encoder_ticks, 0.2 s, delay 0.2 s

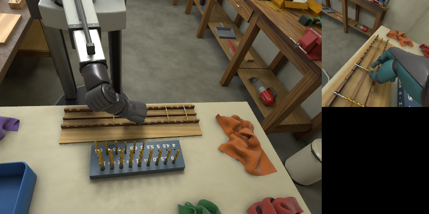R joints -11 73 98 40 -82 -80, 521 223 848, -29 1 -96, 3 100 0, 0, tips 20 37 122, 21 62 123, 6 29 74, -9 26 81, -17 28 71. Torso joints 705. Base. Camera 988 141 1468, -61 24 -75, 19 97 15
1920,2877,98,2508,1114,1135,0,20,37,122,21,62,123,6,29,74,-9,26,81,-17,28,71,705,0,0,2048

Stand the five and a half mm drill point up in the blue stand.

1921,2863,103,2509,1124,1126,0,20,37,122,21,61,123,6,29,74,-9,26,80,-16,28,71,705,0,0,2048
